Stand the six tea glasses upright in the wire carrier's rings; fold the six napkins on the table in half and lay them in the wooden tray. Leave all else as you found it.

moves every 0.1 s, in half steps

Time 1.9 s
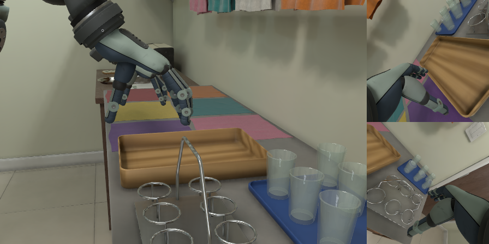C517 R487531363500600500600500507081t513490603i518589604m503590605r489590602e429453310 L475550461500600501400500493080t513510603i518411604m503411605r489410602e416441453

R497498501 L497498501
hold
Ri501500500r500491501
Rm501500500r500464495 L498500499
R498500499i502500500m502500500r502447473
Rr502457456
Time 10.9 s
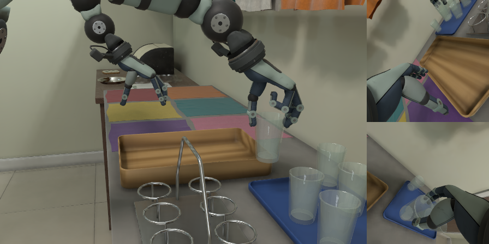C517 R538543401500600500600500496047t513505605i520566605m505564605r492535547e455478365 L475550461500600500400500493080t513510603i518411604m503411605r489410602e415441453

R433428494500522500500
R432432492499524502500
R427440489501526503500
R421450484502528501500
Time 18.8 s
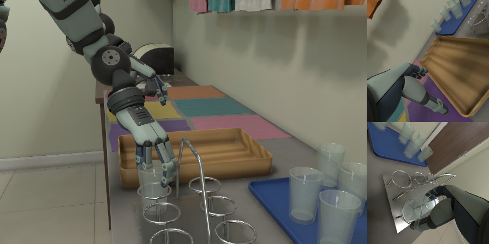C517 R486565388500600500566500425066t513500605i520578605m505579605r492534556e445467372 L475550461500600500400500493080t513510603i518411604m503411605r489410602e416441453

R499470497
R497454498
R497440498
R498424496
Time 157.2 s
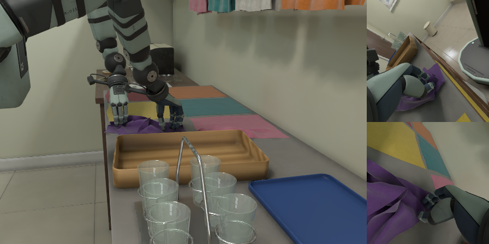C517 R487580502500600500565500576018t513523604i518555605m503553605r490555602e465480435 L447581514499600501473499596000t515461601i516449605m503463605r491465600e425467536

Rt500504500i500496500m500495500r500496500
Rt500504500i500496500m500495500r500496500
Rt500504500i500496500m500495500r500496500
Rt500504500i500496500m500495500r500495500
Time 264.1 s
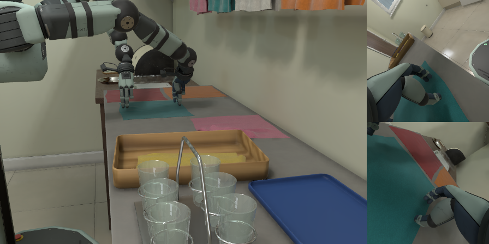C517 R494578575499600500479500598040t513513605i520565605m505566605r492534556e456499506 L445578566500600500479500598040t513487604i520435605m505434605r492466556e411473617

R498510499 L501512498
R498504499 L498506499
hold
hold
R498498496
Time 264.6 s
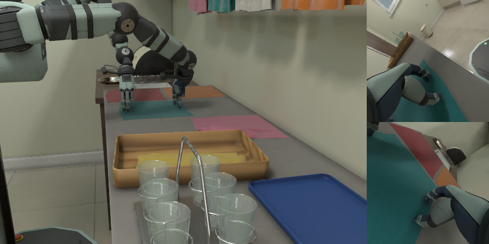C517 R494580576499600500479500598040t513513605i520565605m505566605r492534556e456501506 L445581566500600500479500598040t513487604i520435605m505434605r492466556e412475617

L499500497
R498502496 L499502497
R497504498 L498504499
R497506498 L498504499
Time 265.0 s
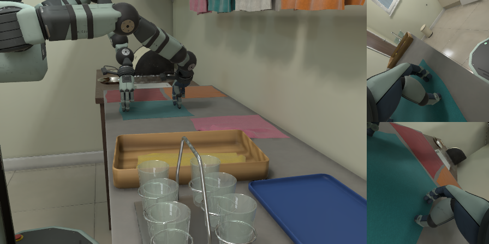C517 R494581576499600500479500598040t513513605i520565605m505566605r492534556e456501506 L445581566500600500479500598040t513487604i520435605m505434605r492466556e413475617

R498504499 L498506499
R498504499 L498506499
R497506498 L498506499
hold
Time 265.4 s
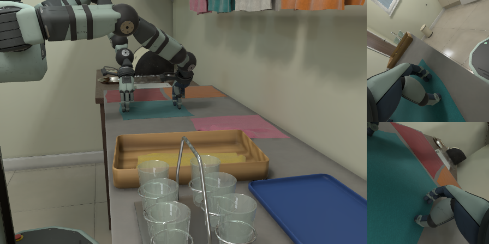C517 R494582576500600500479500598040t513513605i520565605m505565605r492534556e456502506 L445582566501600500479500598040t512488604i520435605m505435605r492466556e413476617

Ri500501500
R499506497
Rm500501501 Lt501499500i501499500
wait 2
Rt500504500i500497500m500497500 Lt500496500i500503500m500503500
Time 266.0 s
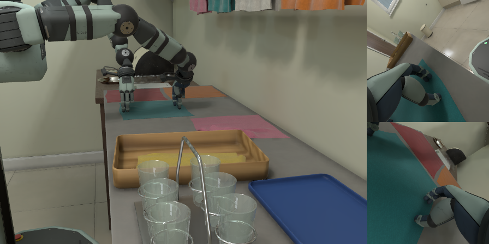C517 R494582576500600500479500598040t513513605i520565605m505565605r492534556e456502506 L445582566501600500479500598040t512488604i520435605m505435605r492466556e413476617

Rt500505500i500495500m500495500 L498504499t500495500i500505500m500505500
Rt500505500
R498508496t500505500i500495500m500495500 Lt500495500i500505500m500505500
Rt500505500i500495500m500495500 Li500505500m500505500
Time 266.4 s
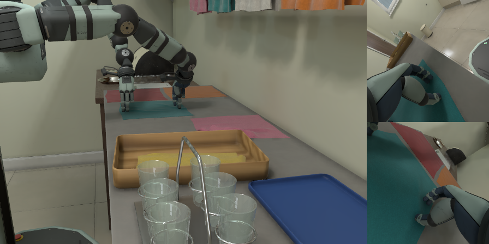C517 R494581576500600500479500598033t513515605i520562605m505561605r492534556e456502506 L445582566500600500479500598035t512487604i520439605m505439605r492466556e413476617

R498506496t500505500i500495500m500495500 Lt500495500i500505500m500505500
Rt500506500i500494500m500495500 Lt500494500i500505500m500505500
Rt500506500i500494500m500495500 Li500506500m500505500
Rt500506499i499493499m500495500 Lt500493500i500506500m500505500
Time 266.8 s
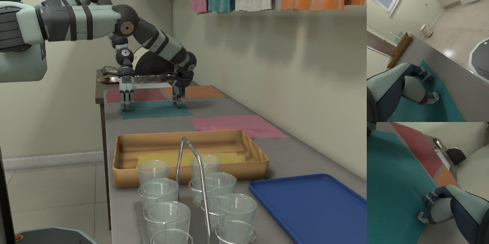C517 R494581576500600500479500598024t513520605i521559606m505555605r492534556e456502506 L445582566500600500479500598028t512485605i520443606m505446605r492466556e413476617

Rt500506499i499498499m500495500 Li499507500m500505500
R497508493t500505500m500495500 L499504502t501493500i499508500m500505500
Rm500495500 L499504502t501493500i499505499m500505500
Rt500504500m500495500 Lt500493500i500503499m500505500
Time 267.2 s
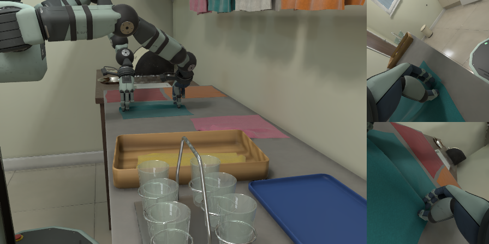C517 R494581576500600500479500598014t513526605i520557605m505548605r492534556e456502506 L445582565500600500479501598014t513478605i520449606m505453606r492466556e413476617

Rt500505500i500501500m500495500 Lt500494500i500501499m500506500
Rt500505500m500495500 L499506502t500493500m500506500
Rt500506500m500495500 L498506499t500493500m500506500
R497506498t500502499i500501500m500494499 Lt500496499i500502500m500502500
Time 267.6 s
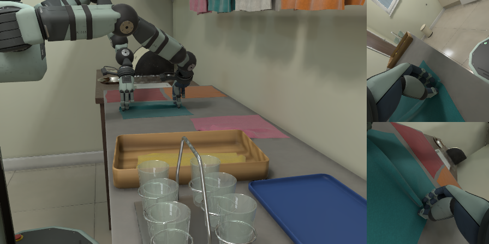C517 R494581576500600500479500598011t513527606i520558605m506544606r492534556e456502506 L445582566500600500479500598008t513474606i520449606m506459606r492466556e413476617

Rm500494499 L499504497t501484495i499509498m499506497r500500499
Rt500511497i500498500m499497498 Lt503472489i497514495m498511493r500500497
Rt502522492i499492498m499494495r500500498 Lt504468484i497516493m498514490
Rt503532486i499487497m498490493 Lm498514491
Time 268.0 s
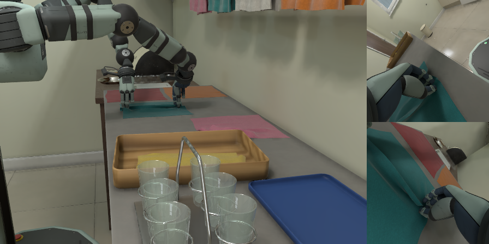C517 R494582575500600500479500598002t513533604i519554604m506542604r492534555e456502506 L446582566500600500479500598000t514467604i520457604m505461605r492466553e413476617

Rt504530484i499487496m498488492r500500497 L497504501r500500498
Rt503528485i499493497 Li496510495r500500498
Ri499495498m498486492r500500498 Lr500500498
R498504499m498486492r500500498 L497504498m498512492r500500498
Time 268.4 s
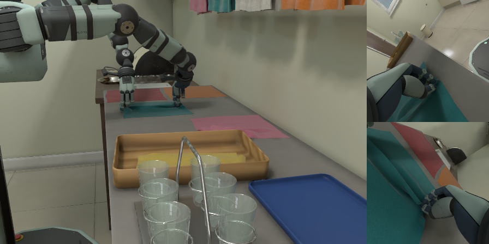C517 R494582576500600500479500598000t515539602i519550603m505537602r492534552e456502506 L446582566501600500479500598000t514466603i521456604m505463604r492466551e413476617

R499504497r500500498 Li496511495r500500498
R499506497t502519489m500496498r500500498 L497506498r500500498
Rr500500498 Lr500499498
Rr500500498
Ri499490497r500501498 L496504500r500499499
R499506497 Lr500499499
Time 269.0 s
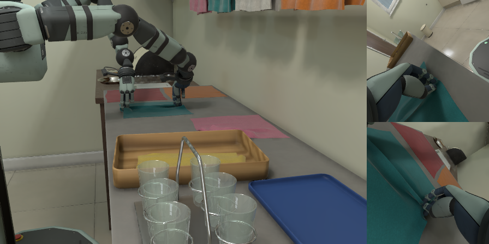C517 R494582576499600500479500598000t514545600i520553604m504531599r492534548e456503506 L446582566501600500479500598000t514466603i522457604m505463604r492465548e413476617

Rr500501499 L497506498
Rr500501499 Lr500499499
Lt502473485
Rr500501499 L496504500
hold
hold
L497506498
hold
hold
R498508496 L496504500
hold
R498506496
hold
L497506498
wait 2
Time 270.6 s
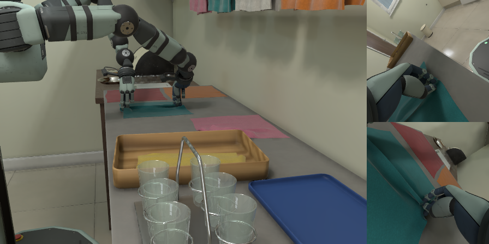C517 R494582576500600500479500598000t514545600i520553604m504531599r492536547e456503506 L446582566501600500479500598000t514466603i522457604m505463604r492464547e413476617

hold
R498500496 L496498500
R498492496 L496490500
R499480497 L497478498i495511495
R498466499 L497468498
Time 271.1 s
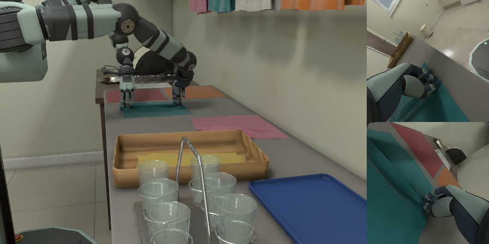C517 R494580576499600500479500598000t514546600i520553604m504531599r492536547e456501506 L446580566500600500479500598000t514466603i522456604m505463604r492464547e412474617

R497456498 L495460497500502500500
R498452496 L496454500
R499450497m499497498 L498450499i496512494
R498450499 L498450499
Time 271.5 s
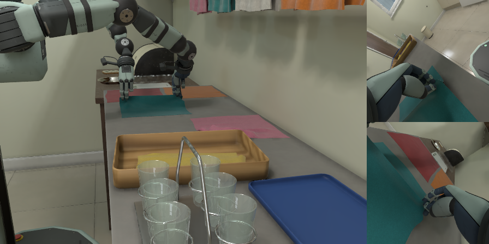C517 R494571575500600500479500598000t514547599i521553604m504531599r492536547e456494505 L446571566501600500480500598000t514466603i520456604m505463604r492464547e407468617

R498450499i498489496 L497450498
R498448499 L497450498t503473486i498513494
R498448499501500498500t502515491i497488496 L498450499
R498448499 L498452499
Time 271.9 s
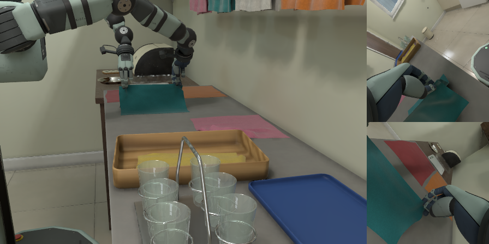C517 R494560576500600500479500598000t514547599i521553604m504531599r492536547e454487503 L446560566501600500480501598000t513466603i515455604m505463604r492464547e401461617

R498450499 L498452499501500503500
R498452499 L497452498
R499456497 L497456498
R499462497 L497464498
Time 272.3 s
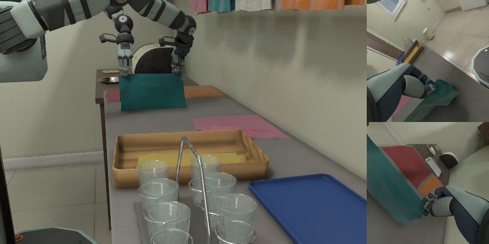C517 R494552576500600500479500598000t514548599i520554604m504531599r492536547e453481502 L445551566499600500480500598000t513466603i515455604m505463604r492464547e396456616

R498472499 L498474499
R498480499 L498482499
R498488499 L498490499
hold
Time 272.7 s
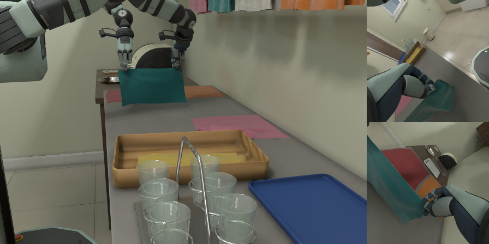C517 R494546576500600500479500598000t514548599i520554604m504531599r492536547e452479502 L445546566499600500480500598000t513466603i515455605m505463604r492464547e393454616

hold
hold
hold
hold
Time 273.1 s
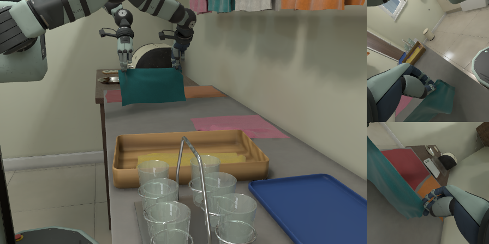C517 R494546576500600500479500598000t514548599i520554604m504531599r492536547e452479502 L446546566499600499480500598000t513466603i515455605m505463604r492464547e393454616

hold
hold
hold
hold
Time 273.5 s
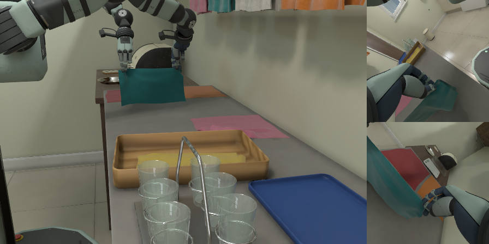C517 R494546576500600500479500598000t514548599i520554604m504531599r492536547e452479502 L446546566499600499480500598000t513466603i515455605m505463604r492464547e393454616

hold
hold
hold
hold
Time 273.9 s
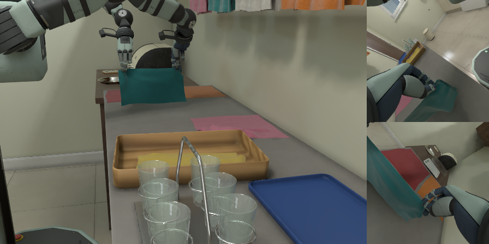C517 R494546576500600500479500598000t514548599i520554604m504531599r492536547e452479502 L446546566499600499480500598000t513466603i515455605m505463604r492464547e393454616

hold
R499498497
hold
hold
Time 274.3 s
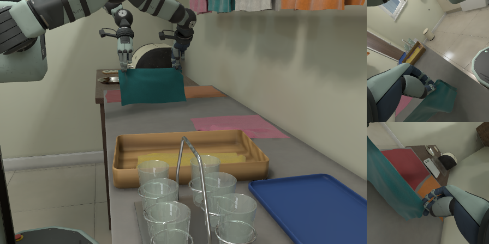C517 R494546576500600500479500598000t514548599i520554604m504531599r492536547e452479502 L446546566499600500480500598000t513466603i515455605m505463604r492464547e393454616

hold
B500499500
B500494500
B499484500
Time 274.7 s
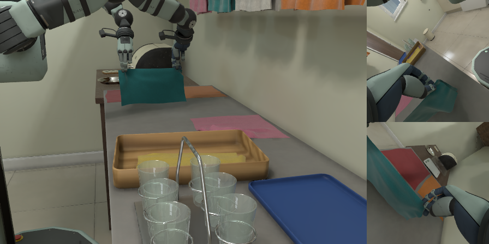C517 R494546575500600499479501598000t514548599i520554604m504531599r492536547e452479501 L446546565499600499480501598000t513466603i515455605m505463604r492464547e393454615

B498473501
B497462501
B497452501
B496444502
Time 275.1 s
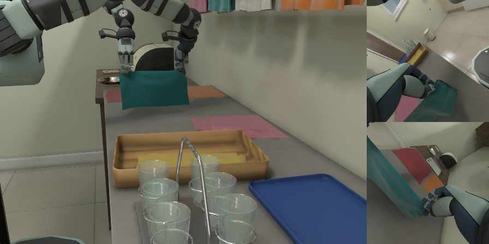C517 R498546557500600500479500598000t514548599i520554604m504531599r492536547e456479486 L450546548499600500479500598000t513466603i515455605m505463604r492464547e397454600

B496439502
B496436502
B496434502
B495434502
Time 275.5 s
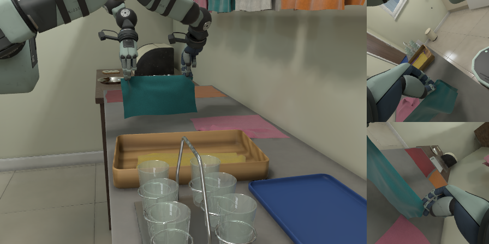C517 R504546531500600500478500598000t514548599i520554604m504531599r492536547e462479460 L456546521499600499479500598000t513466603i515455605m505463604r492464547e402454574

B495436502
B496440501
B496446501
B497455501
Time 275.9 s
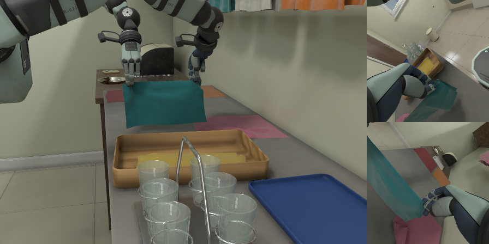C517 R509546509500600500478500597000t514548599i520554604m504531599r492536547e468479435 L461546499499600500478500598000t513466603i515455605m505463604r492464547e407454549

B497464501
B498474501
B499486501
hold
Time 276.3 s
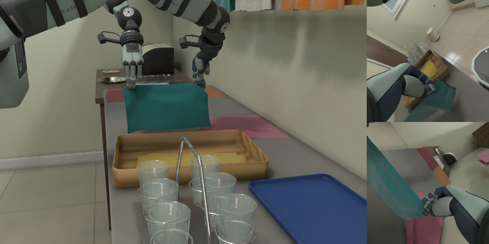C517 R511546497500600500477500597000t514548599i520554604m504531599r492536547e471479424 L463546487499600500478500598000t513466603i515455605m505463604r492464547e410454537

hold
hold
hold
hold
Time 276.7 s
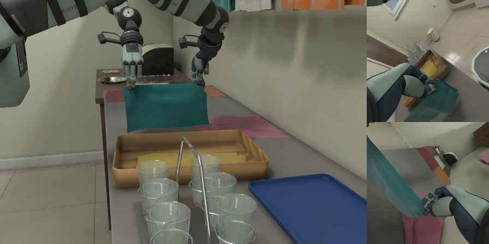C517 R511546499500600500477500597000t514548599i520554604m504531599r492536547e471479424 L463546488499600499478500598000t513466603i515455605m505463604r492464547e410454537

R499498495
hold
hold
L498500499
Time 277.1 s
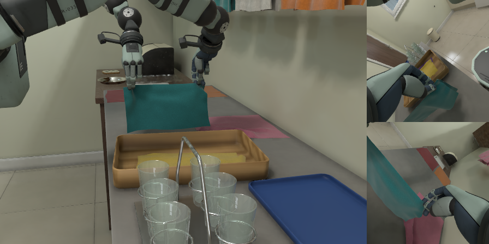C517 R511546498500600500477500597000t514548599i520554604m504531599r492536547e470479424 L463546488499600499478500598000t513466603i515455605m505463604r492464547e410454537

R500500493 L500500496
R503502488 L502500492500502500500
R506502483500502500500 L506502487
R508504479500504500500 L508504484500502500500
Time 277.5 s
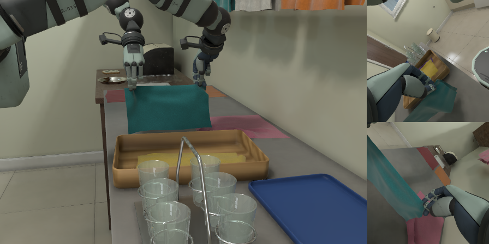C517 R512547496500600500478500598000t514548599i520554604m504531599r492536547e471479423 L464547486499600499479500598000t513466603i515455605m505463604r492464547e411455537

R512504472500504500500 L510506480500504500500
R514506469500504500500 L512508477501504498500
R515508467500504500500 L513508475501504498500
R516508465500506500500 L513508475500504500500
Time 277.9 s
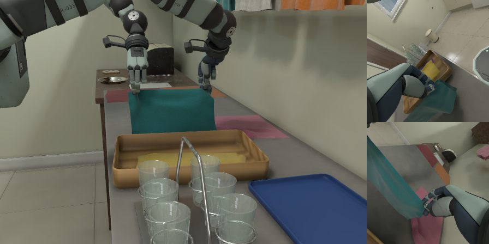C517 R516549490500600500481500598000t514548599i520554604m504531599r492536547e472479419 L467548482500600500482500598000t513466604i515455605m505463604r492464547e416456534

R515508467 L512508477500504500500
R514506469500504500500 L510510476
R511508467500504500500 L511510474500502500500
R512508465501504498500 L509510473500504500500
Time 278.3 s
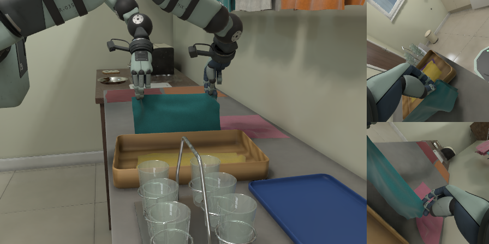C517 R519551483500600500485500599000t514548599i520554604m504531599r492536547e473479415 L470551477499600500485500599000t513466604i515455605m505463604r492464547e421458530

R509508466 L506510471
R506510466500502500500 L505510468
R505510465 L502510466
R503512464 L502512466
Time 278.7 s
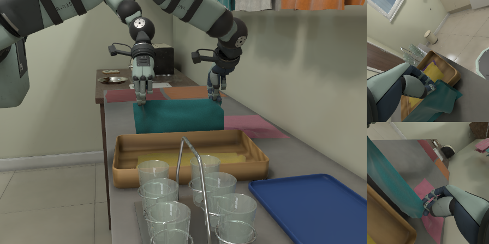C517 R521553476500600500486500599000t514548599i520554604m504531599r492536547e474478411 L472553470500600500486500599000t513466604i515455605m505463604r492464547e425460526

R502514466 L502514466
R504516467 L501516468
R503516469 L500516469
R503516469 L501516468
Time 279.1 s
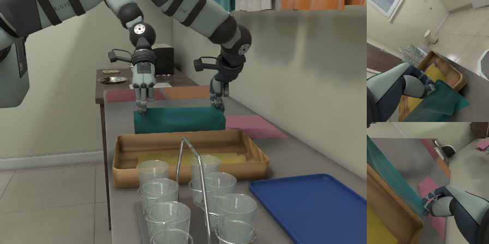C517 R522557469500600500486500599000t514548599i520554604m504531599r492536547e475479407 L473557463500600500486500599000t513466604i515455605m505463604r492464547e429462522

R503518469 L501518468
R501518468 L500518469
R503518469 L498518468
R502518471 L500518469
